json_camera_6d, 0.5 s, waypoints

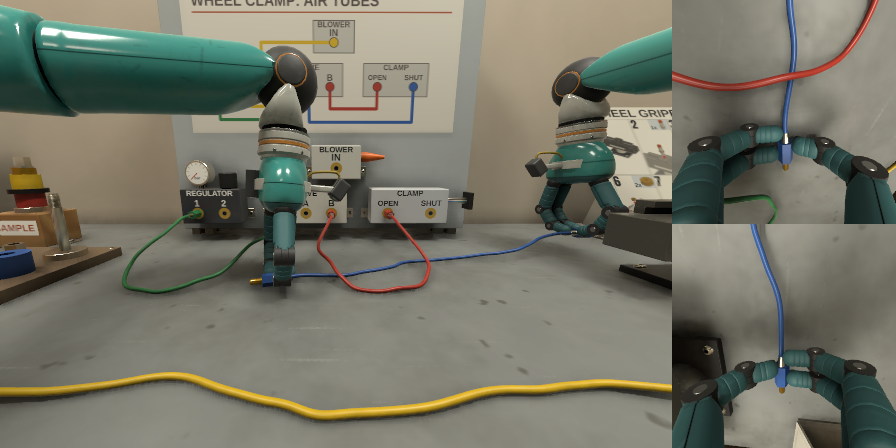R 396 18 432, 9 99 15, -11 -14 98, 5, tips 0 -14 130, 12 7 130, -12 10 131. L -68 71 319, -5 100 7, 26 8 -96, 10, tips 0 16 130, 12 -9 131, -12 -12 131. Base. Head 0 12. Camera 137, 0 -98 -21
{"right": {"position": [0.396, 0.018, 0.432], "rotation": [-0.989, 0.105, -0.100, -0.114, -0.136, 0.984], "gripper": 0.005, "thumb": [0.000, -0.014, 0.130], "index": [0.012, 0.007, 0.130], "middle": [-0.012, 0.010, 0.131]}, "left": {"position": [-0.068, 0.071, 0.319], "rotation": [0.965, 0.026, 0.261, 0.258, 0.084, -0.962], "gripper": 0.010, "thumb": [0.000, 0.016, 0.130], "index": [0.012, -0.009, 0.131], "middle": [-0.012, -0.012, 0.131]}, "base": [0.000, 0.000, 0.000], "head": [0.001, 0.209]}

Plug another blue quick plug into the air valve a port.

{"right": {"position": [0.353, 0.008, 0.427], "rotation": [-0.968, 0.129, -0.214, -0.235, -0.178, 0.956], "gripper": 0.000, "thumb": [0.000, 0.002, 0.119], "index": [0.012, -0.004, 0.123], "middle": [-0.012, -0.005, 0.123]}, "left": {"position": [-0.068, 0.040, 0.313], "rotation": [0.984, 0.044, 0.173, 0.168, 0.094, -0.981], "gripper": 0.000, "thumb": [0.000, 0.011, 0.128], "index": [0.012, -0.008, 0.129], "middle": [-0.012, -0.008, 0.129]}, "base": [0.000, 0.000, 0.000], "head": [0.001, 0.209]}
